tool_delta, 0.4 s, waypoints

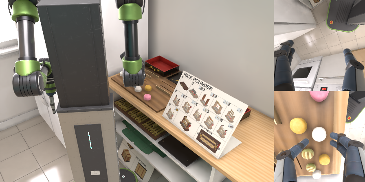R -13 917 1456, 0 100 -1, -80 0 -60, 55, tips 0 -37 145, 12 35 146, -12 35 147. L -490 864 1194, -3 97 25, 12 25 -96, 126, tips 0 75 145, 12 -74 147, -12 -74 147. Base. Camera 987, -1 56 83, 100 2 0

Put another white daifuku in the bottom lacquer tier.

R503499527500500500501t500500500i500500500m500500500 B500500500
